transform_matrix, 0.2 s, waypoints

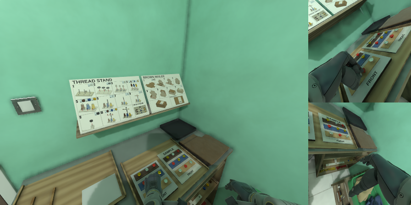R 345 -364 106, 5 -4 -100, 95 -31 6, 96, tips 15 -12 123, 21 106 124, 4 106 125, -13 107 122, -28 104 102. L 473 -64 46, 33 -10 -94, -94 2 -34, 0, tips 21 -44 80, 17 -48 124, 6 -44 74, -10 -40 66, -23 -38 59. Base. Camera 124 -11 636, 94 -10 -33, -10 -99 0
right matrix: 0.309 0.950 0.046 0.345 0.951 -0.307 -0.040 -0.364 -0.023 0.056 -0.998 0.106; gripper: 0.096; thumb: 0.015 -0.012 0.123; index: 0.021 0.106 0.124; middle: 0.004 0.106 0.125; ring: -0.013 0.107 0.122; little: -0.028 0.104 0.102
left matrix: -0.051 -0.941 0.334 0.473 -0.995 0.018 -0.100 -0.064 0.088 -0.338 -0.937 0.046; gripper: 0.000; thumb: 0.021 -0.044 0.080; index: 0.017 -0.048 0.124; middle: 0.006 -0.044 0.074; ring: -0.010 -0.040 0.066; little: -0.023 -0.038 0.059
base: 0.000 0.000 0.000

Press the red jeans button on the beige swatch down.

right matrix: 0.309 0.950 0.046 0.345 0.951 -0.307 -0.040 -0.364 -0.024 0.056 -0.998 0.106
left matrix: -0.051 -0.944 0.327 0.466 -0.995 0.020 -0.097 -0.048 0.086 -0.330 -0.940 0.055; index: 0.018 -0.045 0.123; middle: 0.006 -0.043 0.074
